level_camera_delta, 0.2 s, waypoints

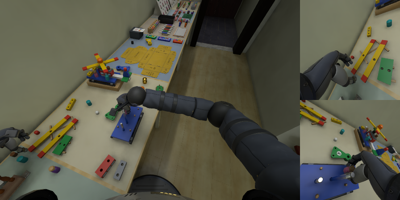R -129 546 363, 1 100 0, -68 1 73, 19, tips 15 30 124, 24 63 125, 6 65 126, -10 42 60, -22 40 55. L -531 517 176, 0 100 1, 54 1 -84, 41, tips 14 -19 125, 24 -75 126, 6 -75 125, -10 -40 66, -21 -39 60. Base. Head 0 52. Camera 621, 0 78 62, 100 0 0

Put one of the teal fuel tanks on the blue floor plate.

R500500501500500500484t501510497i499495499m500495498r500500498l501501498 L465517469499478500501t500500500i500500500m500500500r500500500l500500500 B500500500 E500499
